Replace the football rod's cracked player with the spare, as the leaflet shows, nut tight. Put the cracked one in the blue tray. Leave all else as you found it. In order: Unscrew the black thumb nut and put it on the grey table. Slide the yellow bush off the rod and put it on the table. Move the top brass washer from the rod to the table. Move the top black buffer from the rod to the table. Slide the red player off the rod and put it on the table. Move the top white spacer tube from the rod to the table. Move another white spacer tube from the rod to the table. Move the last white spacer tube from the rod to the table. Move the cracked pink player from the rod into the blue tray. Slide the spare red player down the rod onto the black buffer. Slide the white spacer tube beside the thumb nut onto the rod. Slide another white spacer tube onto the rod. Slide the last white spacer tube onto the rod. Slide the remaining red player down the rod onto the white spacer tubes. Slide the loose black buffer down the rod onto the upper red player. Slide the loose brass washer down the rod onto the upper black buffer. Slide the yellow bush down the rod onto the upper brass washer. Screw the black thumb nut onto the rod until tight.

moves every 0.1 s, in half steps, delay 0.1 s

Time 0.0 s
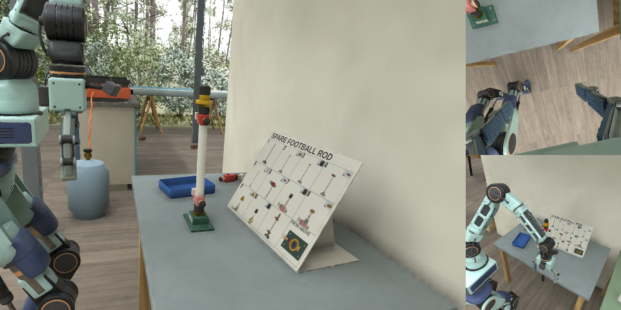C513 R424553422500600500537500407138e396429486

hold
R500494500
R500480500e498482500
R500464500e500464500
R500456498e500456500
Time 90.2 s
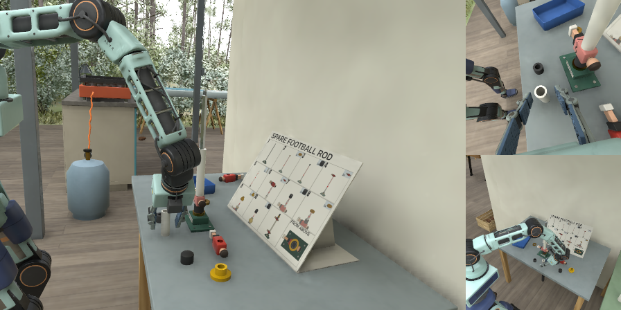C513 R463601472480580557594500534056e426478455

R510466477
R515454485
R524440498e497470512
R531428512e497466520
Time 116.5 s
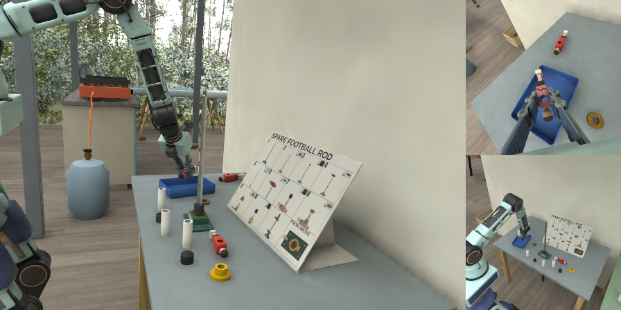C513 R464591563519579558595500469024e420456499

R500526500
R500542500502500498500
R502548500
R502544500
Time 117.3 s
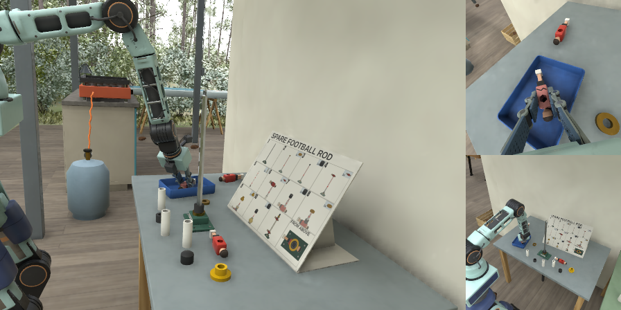C513 R464604563519579559595500469024e423468501

hold
hold
hold
hold
R500486494500500500516
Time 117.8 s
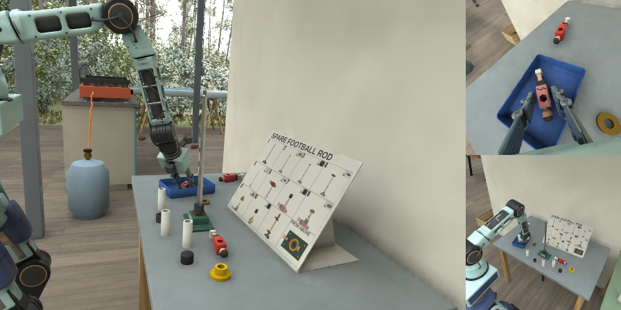C513 R464605563519579559595500469040e424468501

R497470490
R495456484
R497448484
R509456491500504502500
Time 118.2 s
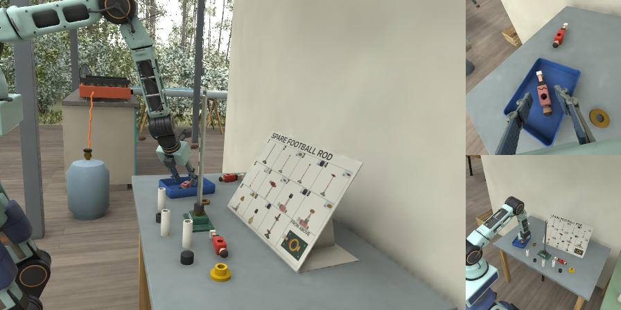C513 R463597560519579558595500469056e422463500

R528468502500508502500
R555472516498514500500
R578468526498522500500
R591470537500530500500
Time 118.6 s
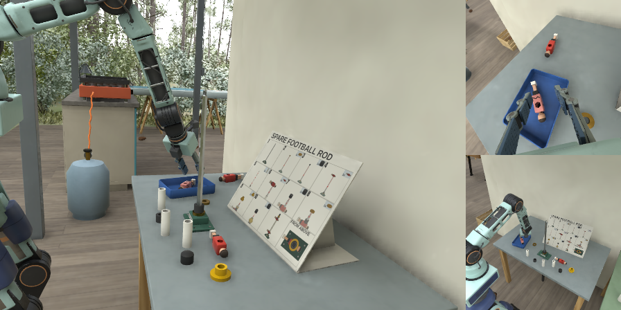C513 R472590562524579556592500461056e420457499

R594476545500534500500
R589486560500536500500
R579496568500536498500
R562510582498536498500
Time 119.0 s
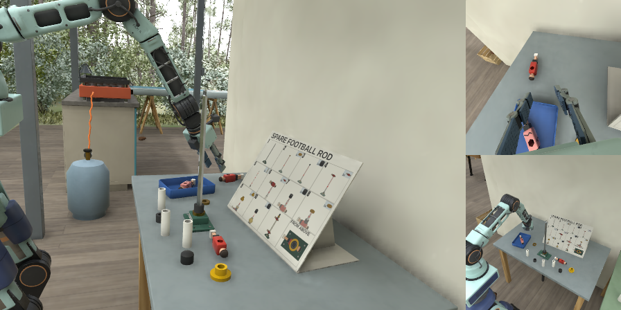C513 R491586573536580549580501439056e419460507

R543522587498534500500
R517532591500530498500
R498540584500528496500
R489534565500522496500
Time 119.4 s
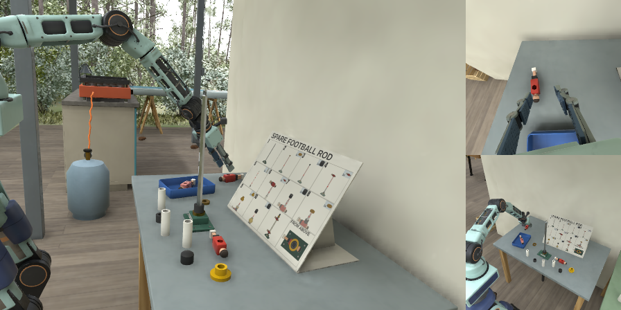C513 R498591591546580538563501422056e408474533

R487524545502512498500
R494514521
R498506504500502498500
hold
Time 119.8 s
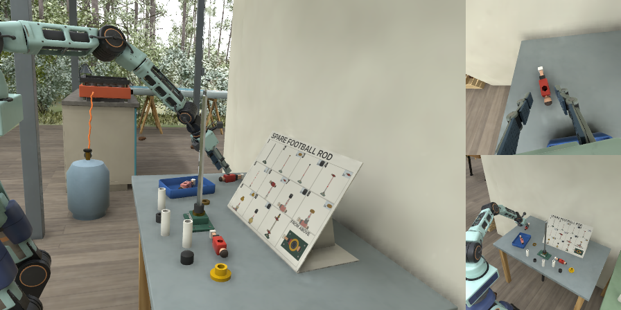C513 R496596599549580534557500418056e399485545

hold
R510506501
R519516507
R527530512
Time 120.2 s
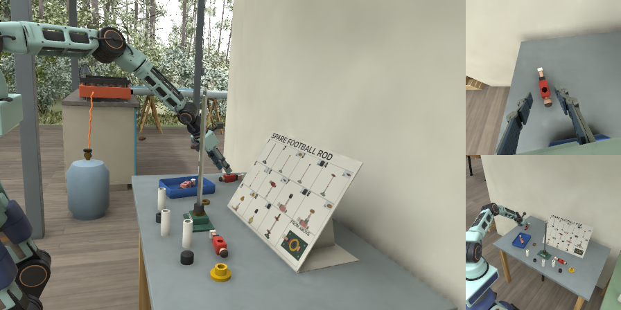C513 R497596599550579534556500417056e399486545

R529538516500500500500
R525534512
R517524511500500500460
R509512507502500500460
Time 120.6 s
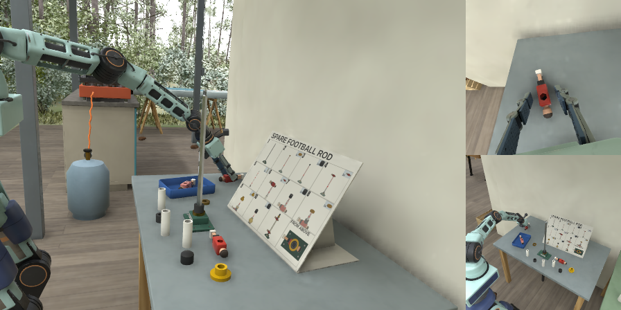C513 R503604602550580534556500417056e400502544

R502508504502500498460
R502502502500500498464
R500502502
hold
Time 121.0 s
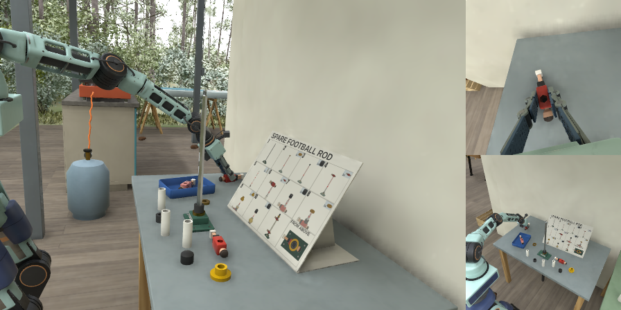C513 R503605603550580534556500417024e401507542

hold
hold
hold
R500486500
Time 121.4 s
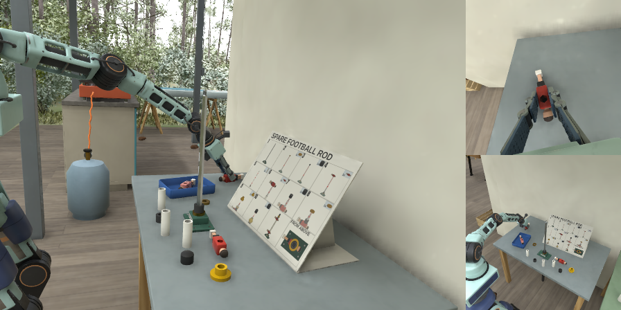C513 R503605603550580534556500417024e401507542

R502468498500498500500
R501438492500492500500
R501418480498486502500
R500406468498482504500e513392487
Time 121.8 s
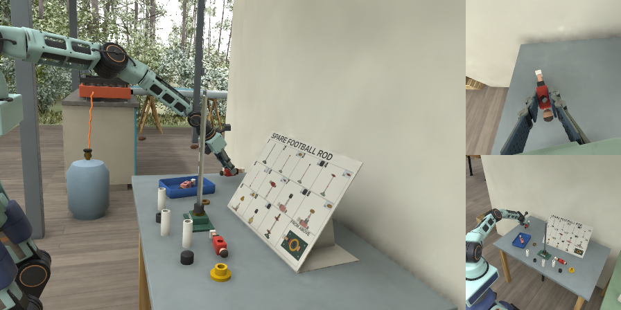C513 R504596601549579536559500420024e401498543

R501404454498480504500
R500408446498476504500
R500410440496474504500
R497412434496472504500
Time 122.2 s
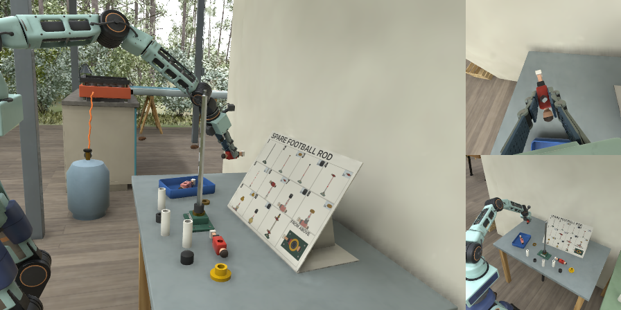C513 R504575591541581542572500430024e405474537

R497416432496472504500
R497416430496472504500e507440455
R495418428496470504500
R492418426496470502500
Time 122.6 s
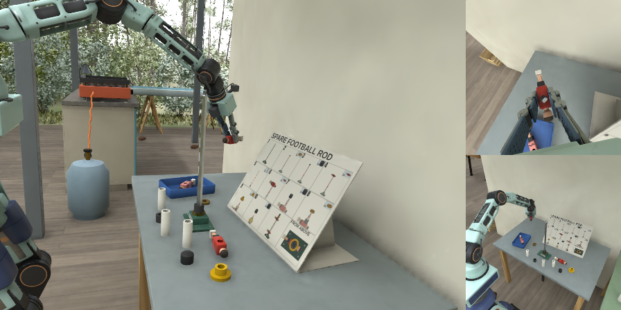C513 R503557577530583548585500447024e407458527

R491422427496470502500
R487424427498470502500
R484424425498468502500
R484426421500468502500
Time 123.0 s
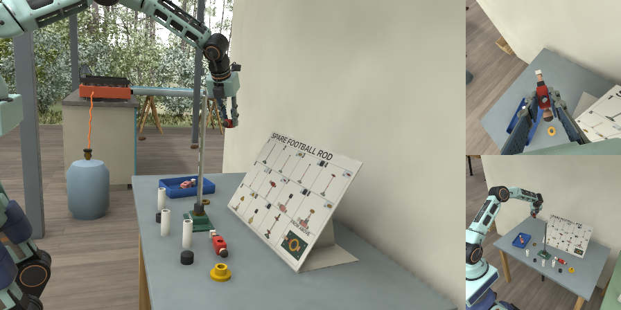C513 R500540561518584552595499467024e408446515

R482426419500468502500e504474452
R478432417502470502500e503478454
R478432415502470502500
R475436414504470502500
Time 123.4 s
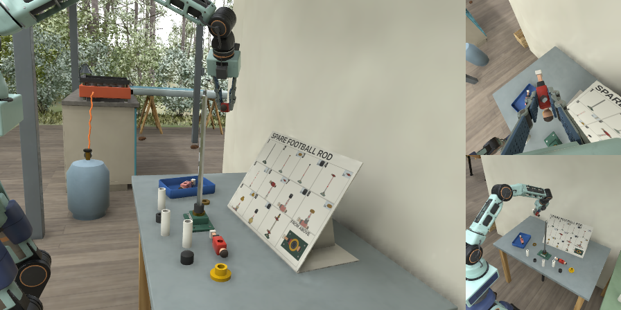C513 R496524544506583555600500490024e408440505

R475442412504470502500
R473446408504472502500
R473452406504474502500
R473458404504474502500
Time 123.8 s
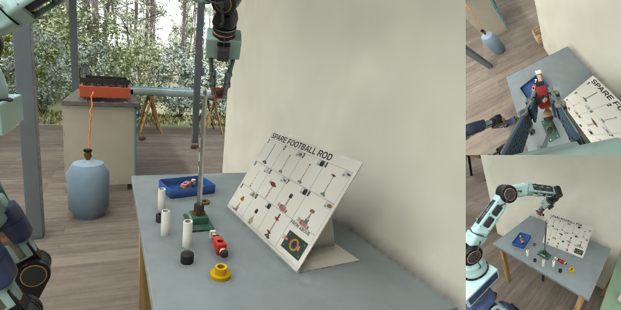C513 R491511525494581558599499511024e409436493

R473460402502476502500
R473466406502480502500
R475472412502482502500e511512463
R483482433500486502500
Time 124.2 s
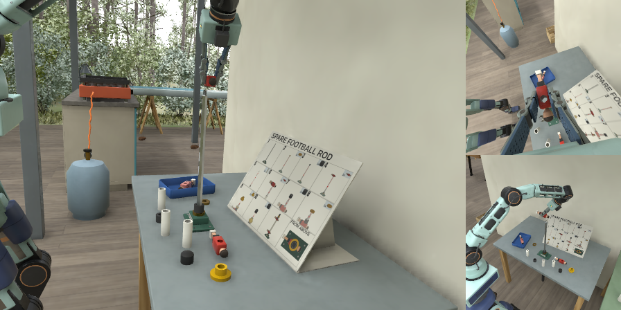C513 R485503504484580558596499528024e410436482

R489492459500492502500
R495496482
R500498494
R500500500498498500500
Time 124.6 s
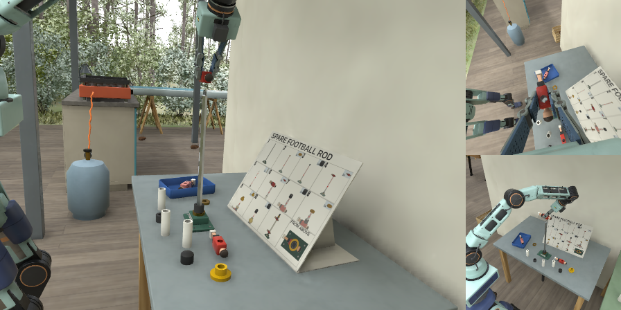C513 R483501496480579557594500533024e412438478

R500502500
R500500500500500500500
R500502500
R500512500
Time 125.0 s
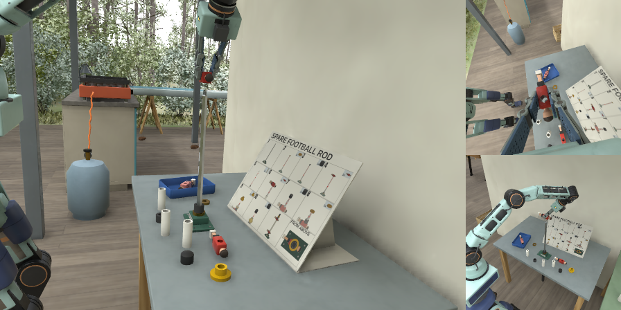C513 R483501496480580557594500533024e412438478

R500524500500502500500
R500534500
R498534500
R500532500
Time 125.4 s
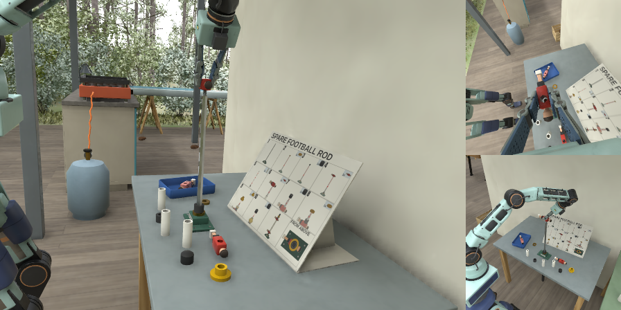C513 R483507496480580557595500532024e412438478

R500528500
R500516500
hold
hold
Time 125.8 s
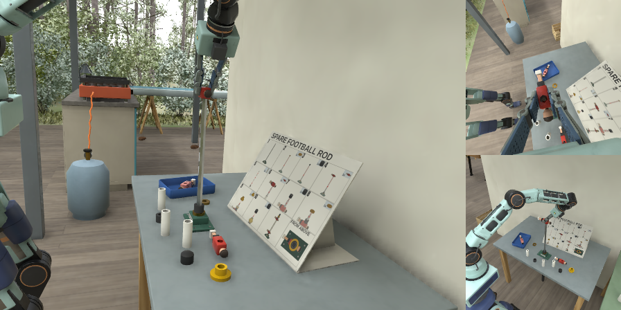C513 R483511497480580557595500533024e413439478

hold
hold
R500514498
R500534498
R502564498
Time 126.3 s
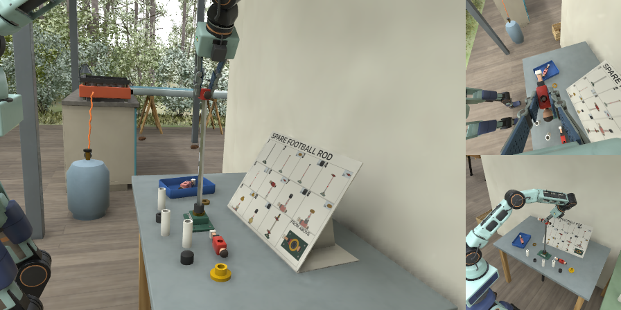C513 R483514497480580557595500533024e413440479

R502586500
R500600500e523534506
R502608500e525540508
R502610500e524544504
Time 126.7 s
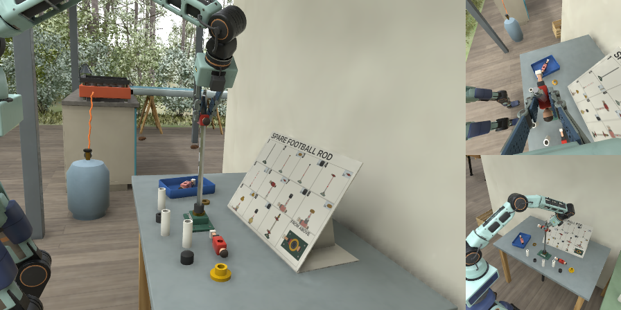C513 R483533497480579557594500533024e417446479

R500608500e524548500
R500606500e524554498
R502606500e524558496
R502608500e522562496
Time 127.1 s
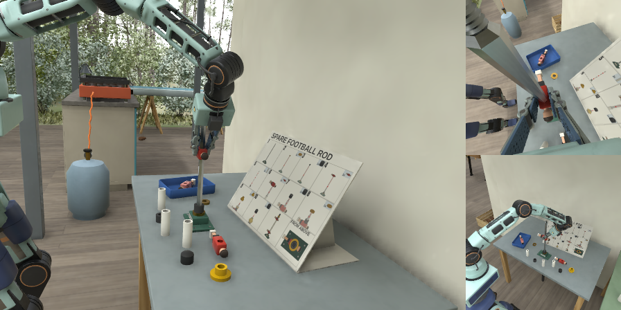C513 R483557497480579557594500533024e423457479

R502606500
R500602500
R500596500
R502572500
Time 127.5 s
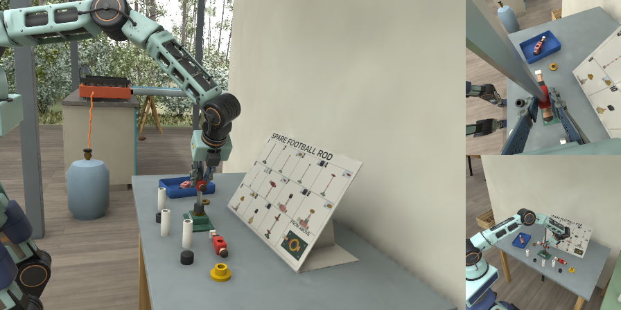C513 R483580497480579557595500533024e428472477

R500544500
R500522500
R500512500
hold
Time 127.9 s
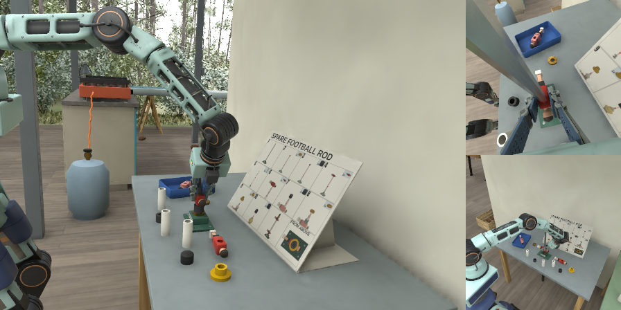C513 R483590497480580557595500532024e429481476

hold
R500502500500500500532
hold
hold
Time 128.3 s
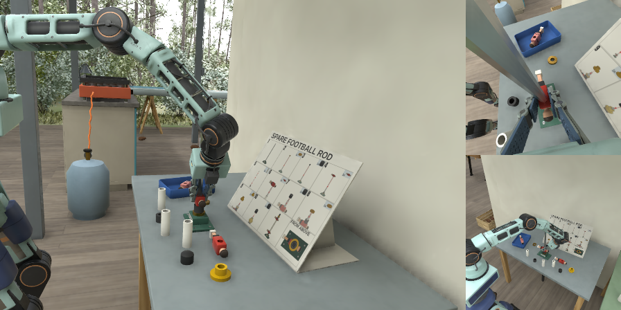C513 R483590497481580557595500532026e429481476

hold
hold
hold
R502498500
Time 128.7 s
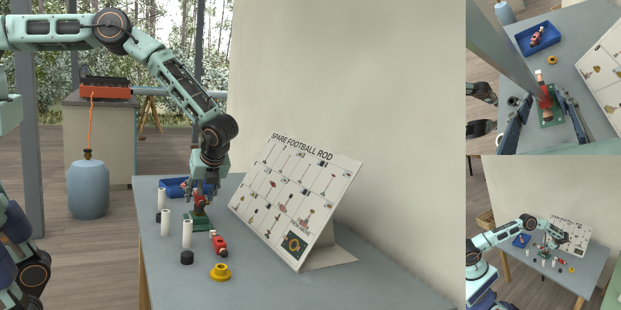C513 R483590497481580557595500532056e429481476

R504490494
R505480486
R506468475
R507462465e499488488
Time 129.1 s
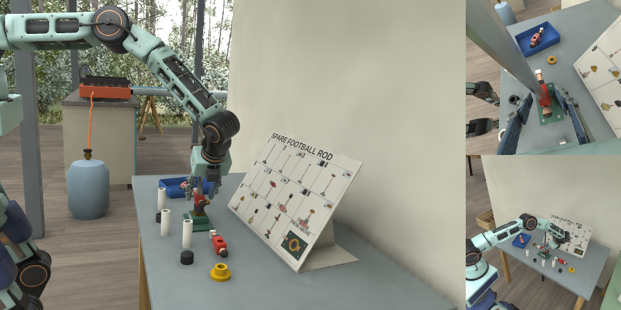C513 R484587495481580557595500532056e429480475

R508466445
R505478427
R501486410500498500500
R499494402
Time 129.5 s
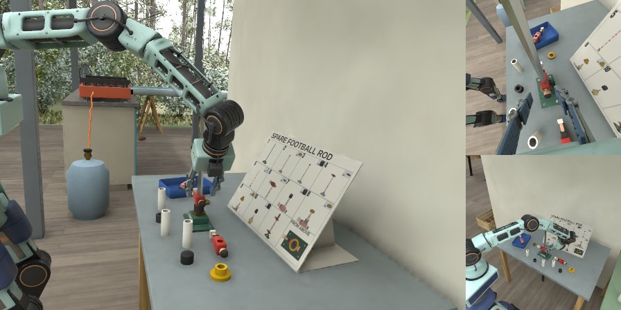C513 R485581481481580557595500533056e428479469

R497504402
R493518404
R492534416
R489544433
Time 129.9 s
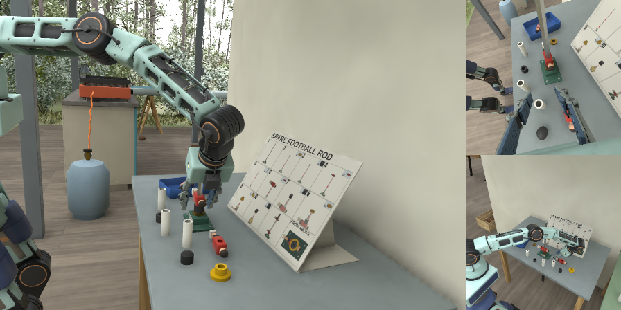C513 R485583460480580557594500533056e427487456

R489538457
R494526476500500500500
R499514490
hold
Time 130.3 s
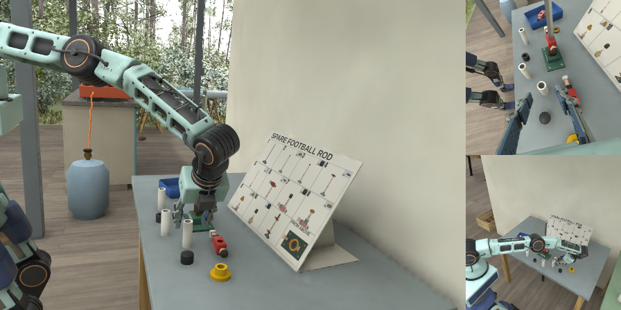C513 R483590451480580557594500533056e424500447

hold
hold
R496510506
R493520515
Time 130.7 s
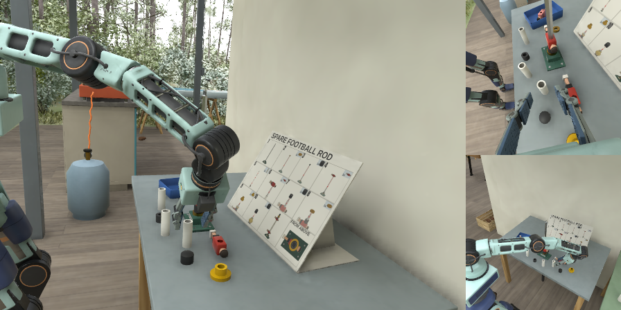C513 R483590451480580557594500533056e424501447

R492534525
R490542531
R492538529
R495526518500500500460e503508520
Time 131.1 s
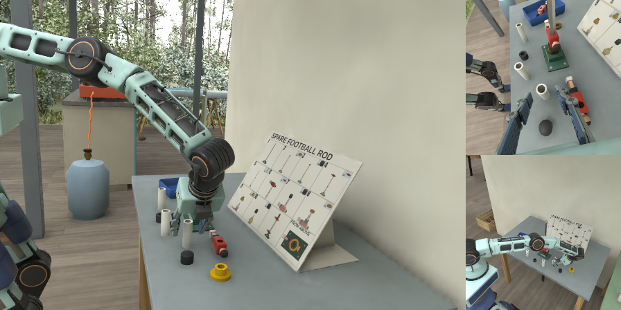C513 R480598457480580557594500533056e425500450

R497514508500500500460e503506514
R498508506500500500460e500500506
R500502502500500500463
hold
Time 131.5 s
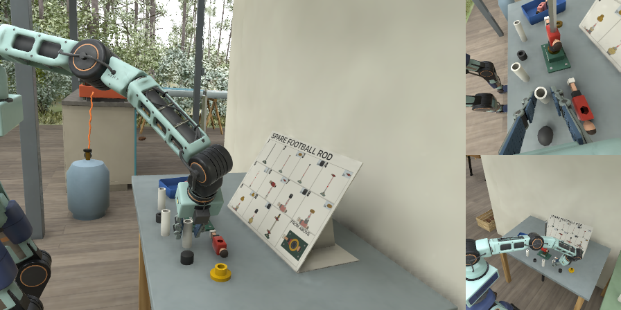C513 R480601459480580557594500533030e426501453

hold
hold
hold
R500486500
